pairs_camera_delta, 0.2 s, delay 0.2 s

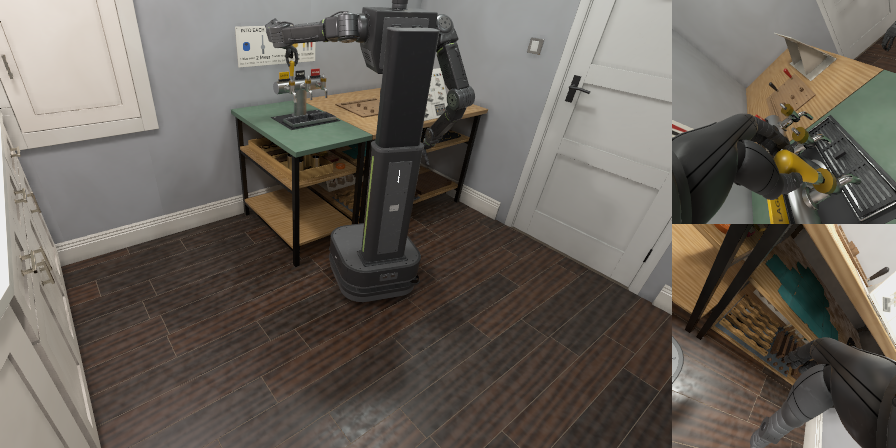R 479 -352 2154, 15 84 52, -40 -43 81, 81, tips 13 -10 103, 18 89 104, 3 90 105, -11 90 102, -24 88 86. L -238 -858 2087, -5 84 54, -76 32 -56, 21, tips 14 -22 104, 21 -56 105, 5 -56 105, -8 -34 50, -18 -33 45. Base. Camera 1515, 5 -84 -55

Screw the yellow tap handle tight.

R: position x=+0 y=+0 z=-1 rotation rx=+0.0 ry=-0.1 rz=+0.1 thumb thumb_x=+0 thumb_y=+0 thumb_z=+0 index index_x=+0 index_y=+0 index_z=+0 middle middle_x=+0 middle_y=+0 middle_z=+0 ring ring_x=+0 ring_y=+0 ring_z=+0 little little_x=+0 little_y=+0 little_z=+0 | L: position x=+1 y=+0 z=-2 rotation rx=-0.2 ry=+2.3 rz=+1.4 grip=-15 thumb thumb_x=+1 thumb_y=-22 thumb_z=-7 index index_x=-2 index_y=+10 index_z=-3 middle middle_x=+1 middle_y=+10 middle_z=-4 ring ring_x=+0 ring_y=-1 ring_z=-1 little little_x=+0 little_y=-1 little_z=-1 | base forward=+0 left=+0 turn_left=+0.0
